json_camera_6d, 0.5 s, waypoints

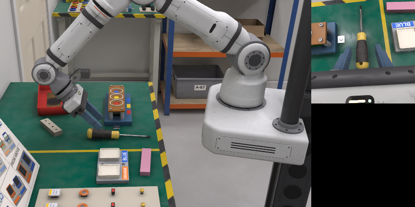R -181 54 1266, 63 67 39, 8 45 -89, 50. Base. Camera 691, 4 -89 -45
{"arm": {"position": [-0.181, 0.054, 1.266], "rotation": [0.772, -0.591, -0.234, 0.076, 0.452, -0.889], "gripper": 0.050}, "base": [0.000, 0.000, 0.000]}

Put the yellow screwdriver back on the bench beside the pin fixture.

{"arm": {"position": [-0.155, -0.007, 1.224], "rotation": [0.771, -0.594, -0.232, 0.078, 0.449, -0.890], "gripper": 0.050}, "base": [0.001, 0.000, 0.000]}
